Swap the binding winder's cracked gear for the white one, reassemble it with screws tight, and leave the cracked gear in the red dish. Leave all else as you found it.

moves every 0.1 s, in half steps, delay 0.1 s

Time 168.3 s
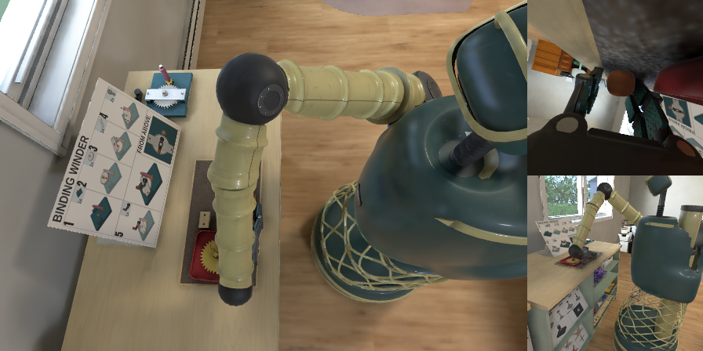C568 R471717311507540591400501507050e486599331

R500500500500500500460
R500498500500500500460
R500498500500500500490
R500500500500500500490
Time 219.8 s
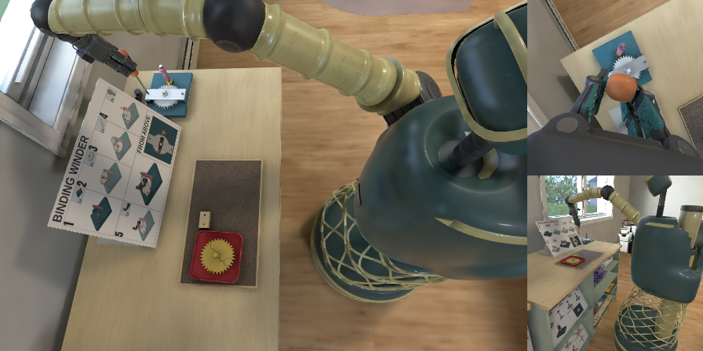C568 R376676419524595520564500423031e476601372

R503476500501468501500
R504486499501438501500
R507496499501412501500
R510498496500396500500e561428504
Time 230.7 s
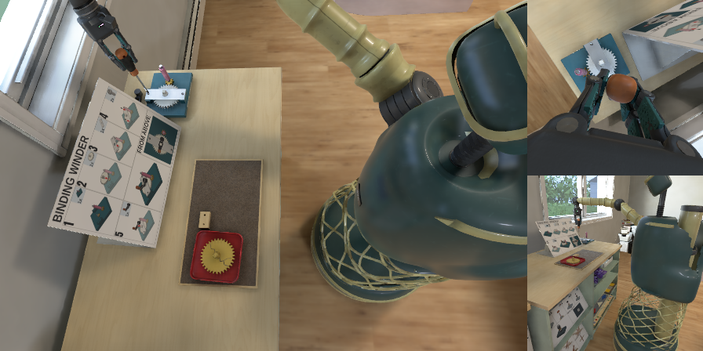C568 R376675423521595476427499432031e485621440

R504514502500550500500
R507514505499576501500
R508514506499594499500e563474556
R511514503500600497500e566468551
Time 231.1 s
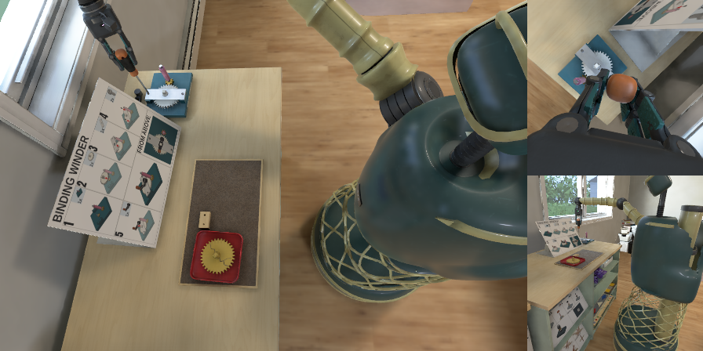C568 R377675423511595470408498462031e491617446

R511514500500600497500
R511514498500598497500
R511514498500598497500
R510514496500598497500
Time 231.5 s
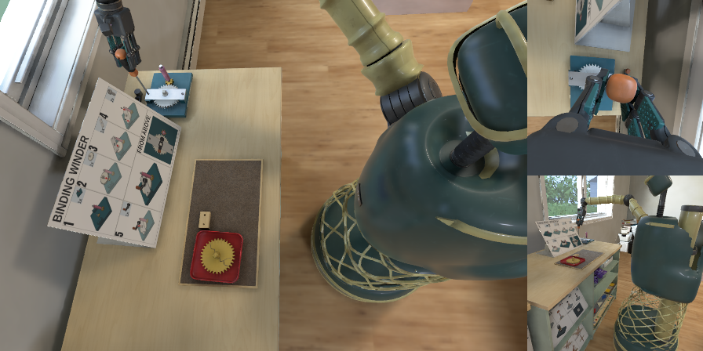C568 R379675423487594470406498535031e506608454

R507514493499596496500
R505514493499596496500
R503514492499596496500e502422405
R502514490500596494500e489426382
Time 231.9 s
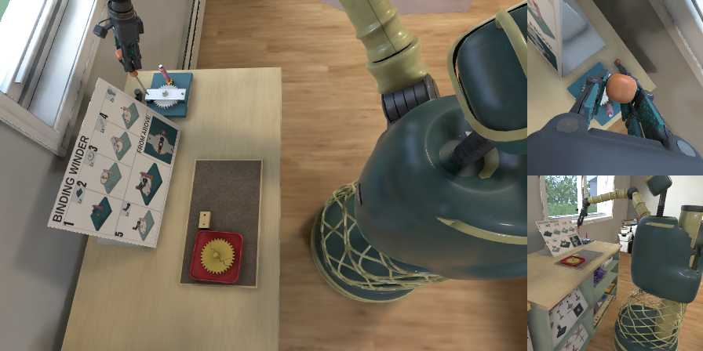C568 R381675422469594486454499589031e514591445

R499514490500596494500e474432360
R496514490500598497500e465446347
R496514490500598497500
R495514491502600496500
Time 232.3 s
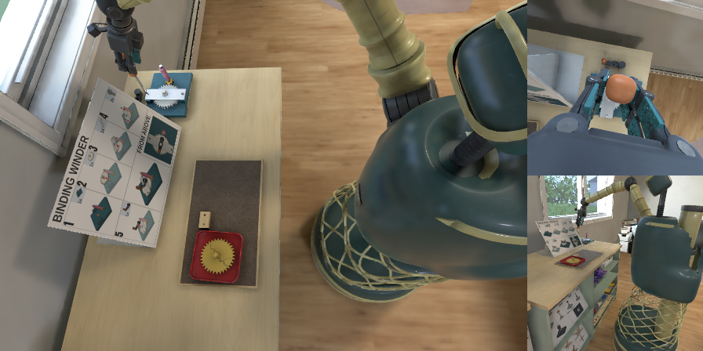C568 R381676420468594508525500597031e511576417

R490514493500602494500
R490514495502606496500e430530366
R489514500500610497500
R489514500500612497500
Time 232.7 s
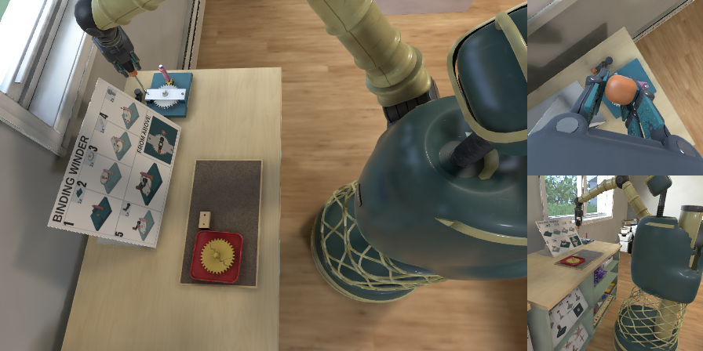C568 R379676418483595527585500552031e499576386

R487514501501610499500
R487514504501610499500
R491508505500610500500e434578493
R493508510501610501500e441574516
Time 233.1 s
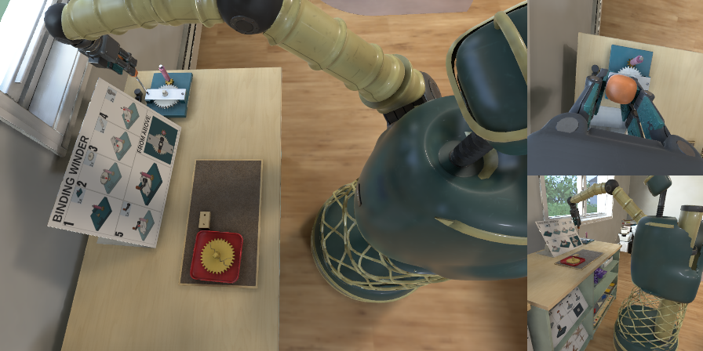C568 R377676418511595530596498471031e483591371

R494502508501596501500
R497488506501556501500
R501476501501510501500
R509476495501468501500
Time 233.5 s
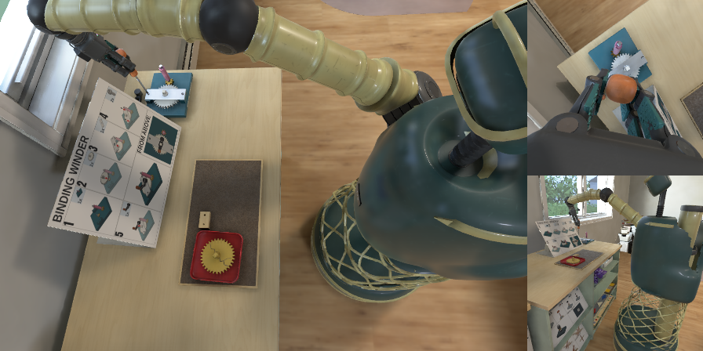C568 R375676420527595517558498419031e474603375

R512488492501438501500
R512496495501412501500
R511496498500396500500
R511496498500390500500
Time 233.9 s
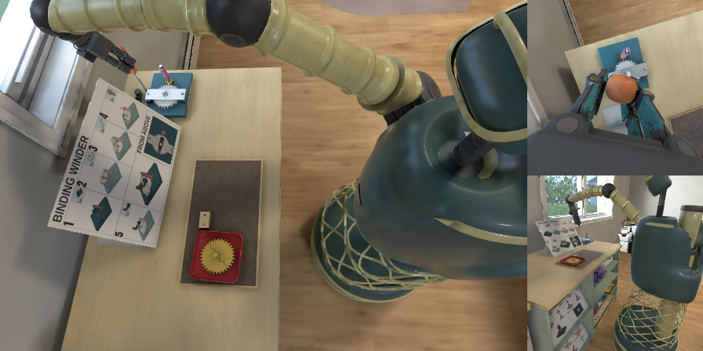C568 R377673419516595528587499451031e481593370

R510498496500390500500e572426545
R510498499500390500500
R510498502500388500500
R508498503499388499500
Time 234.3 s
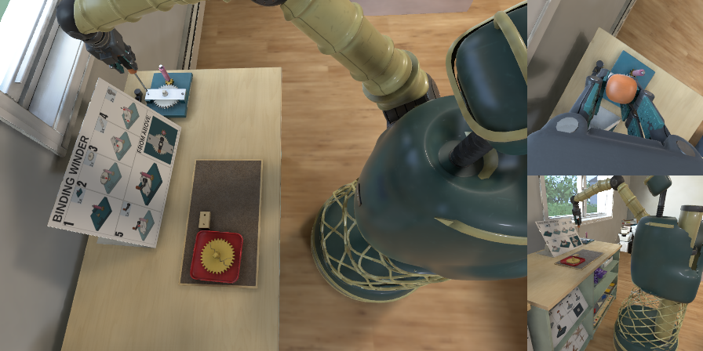C568 R379673419491595531595499532031e496578379

R507498505499392499500e562482650
R505500506497398500500
R504500507497402500500
R504498510500404500500
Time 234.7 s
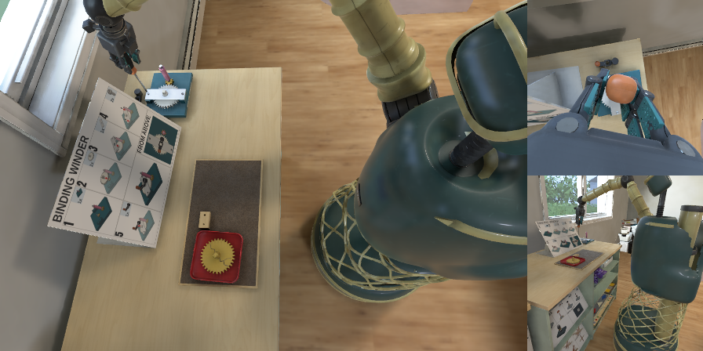C568 R381673419471595514540498592031e509573408

R502498511500404500500
R501500510499404499500
R498502510499404499500e495590619
R495502510499404499500
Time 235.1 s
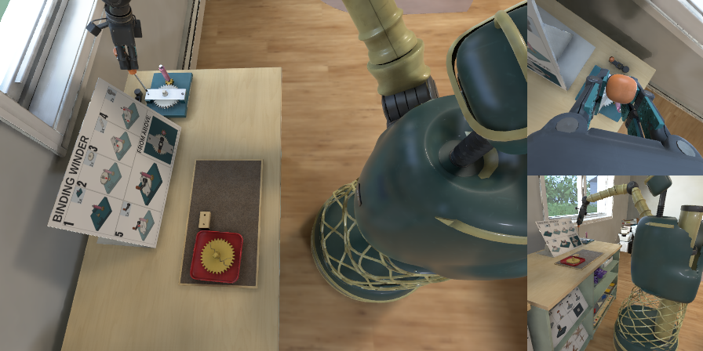C568 R381672421470595491468498595031e514585438

R494502508499404499500
R496502504499404499500
R494502503500402500500
R493500501500400500500
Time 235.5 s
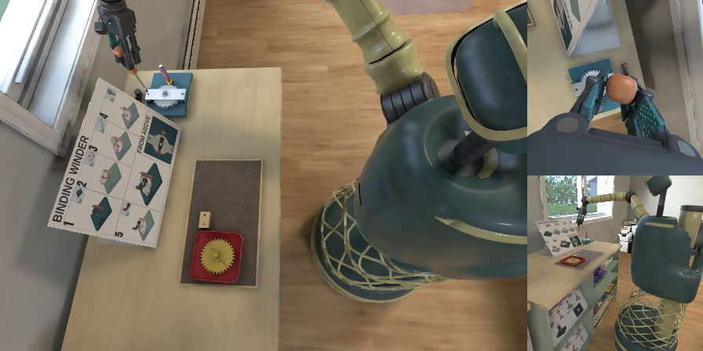C568 R380673422484595473412499548031e508603452

R493500498500400500500
R493502495501400499500
R492500494501408499500e432544456
R492500491501422499500
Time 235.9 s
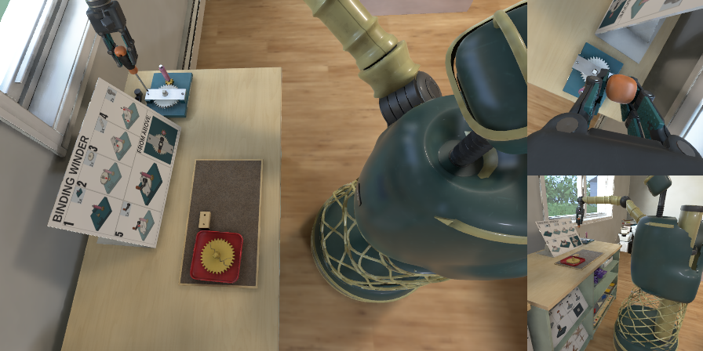C568 R379673423507595469404498474031e495614448

R497502494501442499500
R499500496500464500500
R499498496500482500500
hold
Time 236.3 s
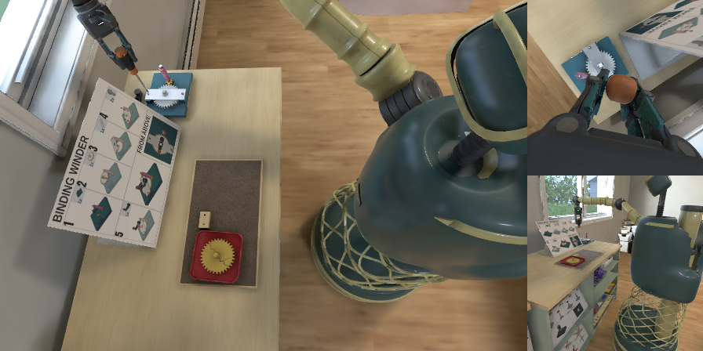C568 R377673422520595475425499434031e487620441

R501498499500498500500
hold
R500498500
R497502503
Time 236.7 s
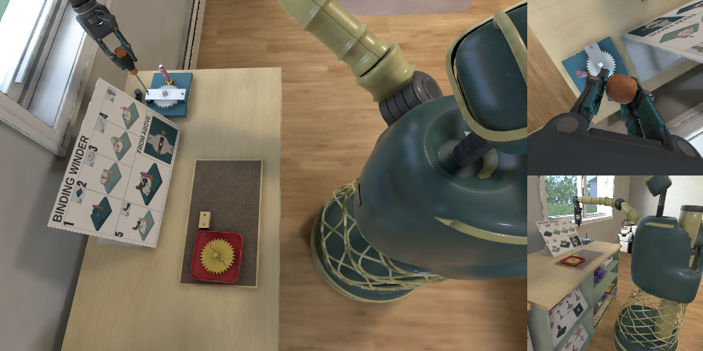C568 R377673422521595476427499431031e486620441

R491506508
R493510507
R499510501
R503506497
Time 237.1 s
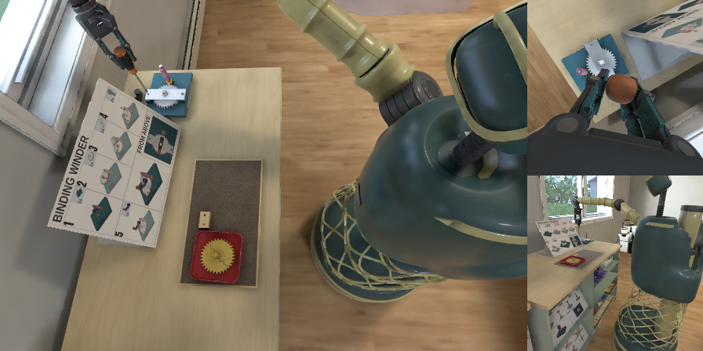C568 R376674423521595476427499432031e485621440

R503504497
R503508497
R501512499
R501514499500516500500
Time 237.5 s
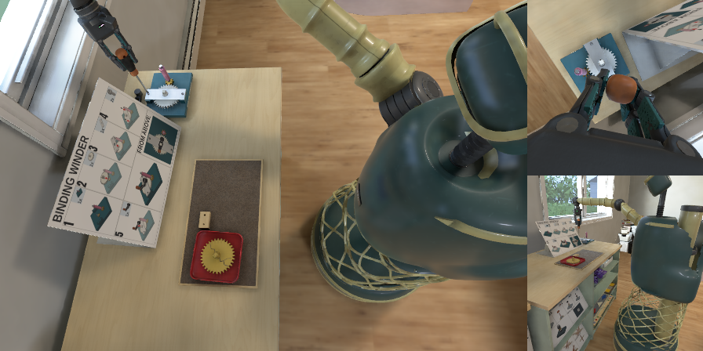C568 R376676423521595476427499431031e485621441

R501514501501542499500
R504514504500568500500
R507514505500586500500e556476552
R510514505501596499500
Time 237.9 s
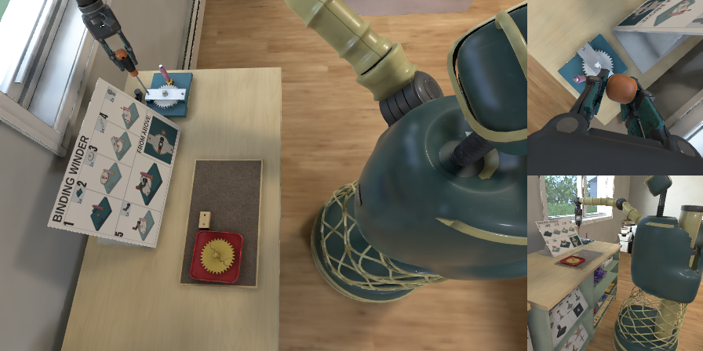C568 R377676423513595471410498456031e490618445

R511514503500600497500
R510514499500600497500
R511514498500600497500
R510514496500598497500e546440491
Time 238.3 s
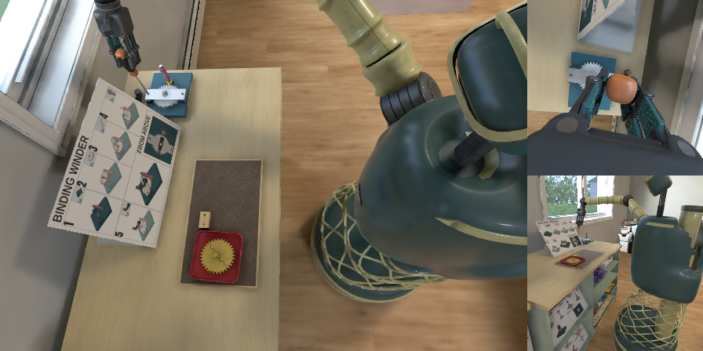C568 R379676423489595470404498528031e504609454

R507514493499596496500e532434467
R505514493499596496500e519424439
R503514492499596496500
R502514490499596496500
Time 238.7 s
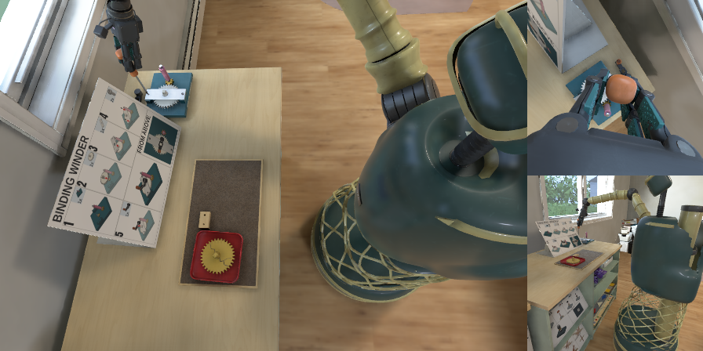C568 R380676422471594484448498585031e513593447

R500514489499596496500
R499514490500596494500
R496514490500598494500
R493514493500602497500e448480344
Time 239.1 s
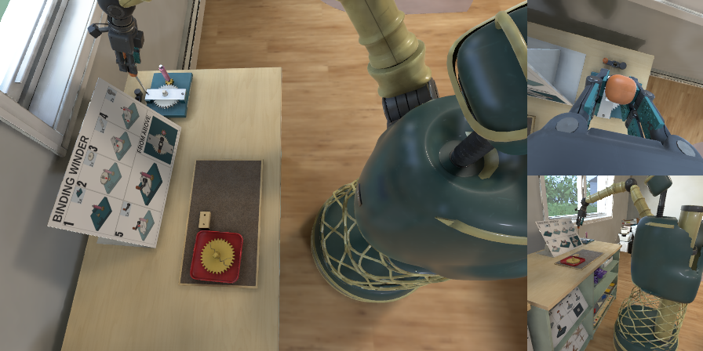C568 R381676420467594503508500600031e511577420

R493514493500604497500e441502348
R490514495502608496500e434522354
R489514497502610496500e427542371
R487514498503610497500e425558398
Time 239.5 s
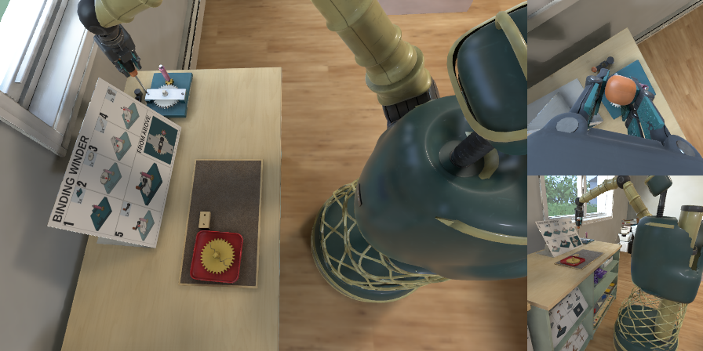C568 R379676418482595525582501557031e500576388

R489514500501612499500
R490514504500612500500
R490508504500610500500
R491508508500610500500
